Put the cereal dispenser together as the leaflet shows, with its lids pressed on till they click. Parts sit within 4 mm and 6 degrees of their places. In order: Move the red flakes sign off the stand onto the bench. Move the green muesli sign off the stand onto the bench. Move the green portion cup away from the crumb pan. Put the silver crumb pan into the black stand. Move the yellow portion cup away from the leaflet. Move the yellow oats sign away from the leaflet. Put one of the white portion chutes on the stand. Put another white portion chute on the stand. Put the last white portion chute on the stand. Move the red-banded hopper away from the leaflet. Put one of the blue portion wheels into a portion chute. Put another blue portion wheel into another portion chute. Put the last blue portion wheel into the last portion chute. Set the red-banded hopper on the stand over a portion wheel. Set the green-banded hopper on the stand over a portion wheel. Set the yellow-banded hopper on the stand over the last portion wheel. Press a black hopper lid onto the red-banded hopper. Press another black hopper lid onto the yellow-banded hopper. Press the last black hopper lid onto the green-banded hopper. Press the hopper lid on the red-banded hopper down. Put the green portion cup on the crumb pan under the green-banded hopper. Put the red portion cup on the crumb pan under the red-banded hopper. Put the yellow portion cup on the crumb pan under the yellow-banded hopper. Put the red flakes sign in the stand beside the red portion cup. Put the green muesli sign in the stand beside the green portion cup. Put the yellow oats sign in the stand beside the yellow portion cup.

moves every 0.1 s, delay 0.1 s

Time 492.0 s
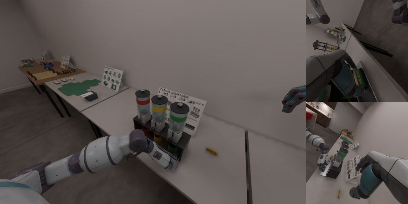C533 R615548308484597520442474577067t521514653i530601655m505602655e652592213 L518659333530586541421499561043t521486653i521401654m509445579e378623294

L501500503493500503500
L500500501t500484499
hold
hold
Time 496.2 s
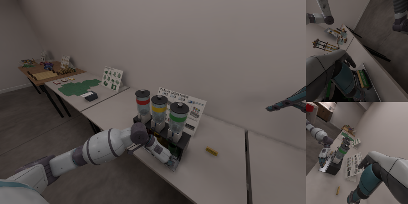C533 R611556313499598520439483577063t522500653i522615656m508554593e651591216 L515650330527590534421501561060t521497653i521388655m509446592e376618299

R480528518501500481500t500504500i500504499 L471456505e475469506
R481531518502499481500t500509501i500499501m501500498 L472454518
R480535518501498482500t500501500i499500500m501500500 L474456523
R479537517502497482500t500503500i500494500m500500499 L475456526
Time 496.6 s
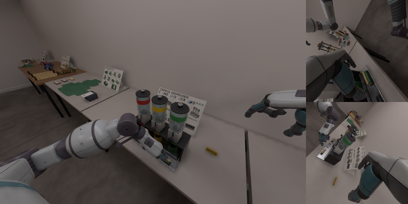C533 R605567320522595521437498577059t522505653i522615655m508554592e651592220 L505633332527590534421501561060t521497653i521388655m509446592e369608301

R477541517503496483500t500506500i500490500m500500497 L475456528
R475545516503494486500t500512500i501487500m500500496 L476456528
R476546516503493489500t500496500i500503500m500500502 L476456529
R477547515504493493500i499508499 L477456529
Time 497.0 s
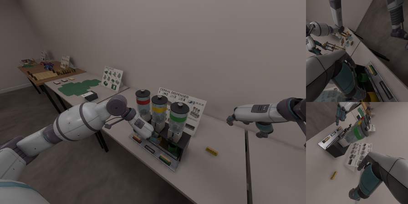C533 R596583328543587525434512574047t522512654i522604655m509554589e647597225 L495615343527590534421501562060t521497653i521388655m509446592e362595305

R479548515504493497500i499509499e485528492 L477457529
R482548515503493501500e485529488 L477458528
R486549516502494504500 L477458527
R493549517502496506500 L480462524
